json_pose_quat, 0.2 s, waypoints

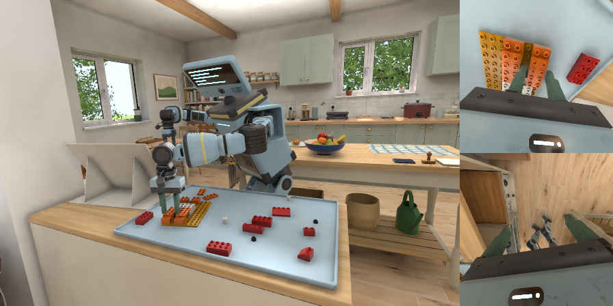R 408 -321 144, -1 0 -100, -57 -82 1, 110. L 574 411 42, 0 0 -100, 80 -60 0, 39. Base. Camera 712 1222 407, -42 -89 -21, -90 44 -5
{"right": {"position": [0.408, -0.321, 0.144], "rotation": [0.003, 0.954, -0.301, -0.004], "gripper": 0.110}, "left": {"position": [0.574, 0.411, 0.042], "rotation": [0.000, -0.895, -0.447, -0.002], "gripper": 0.039}, "base": [0.000, 0.000, 0.000]}

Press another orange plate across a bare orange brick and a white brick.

{"left": {"position": [0.574, 0.410, 0.051], "gripper": 0.038}}
